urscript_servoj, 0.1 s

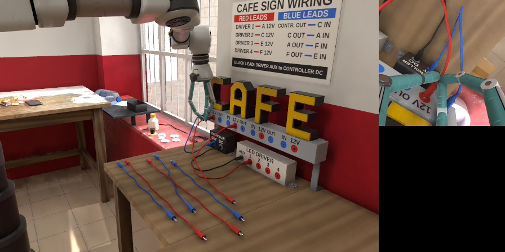R joints 97 7 -109 70 97 -72 -33, 697 29 132, 9 0 -100, -7 100 -1, 0, tips 0 -10 199, 1 2 199, -6 4 198. Torso joints 392. Base. Camera 54 -809 433, 54 78 -30, 82 -57 0
servoj([1.6847, 0.1242, -1.9088, 1.2158, 1.6950, -1.2579, -0.5715])
rq_move(254)
set_thumb([0.000, -0.010, 0.199])
set_index([0.001, 0.002, 0.199])
set_middle([-0.006, 0.004, 0.198])
set_torso([0.392])
set_base([0.000, 0.000, 0.0000])

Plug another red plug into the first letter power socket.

servoj([1.6879, 0.1308, -1.9121, 1.2274, 1.6800, -1.2424, -0.5604])
rq_move(234)
set_thumb([0.000, 0.006, 0.192])
set_index([-0.020, -0.012, 0.187])
set_middle([0.013, -0.007, 0.189])
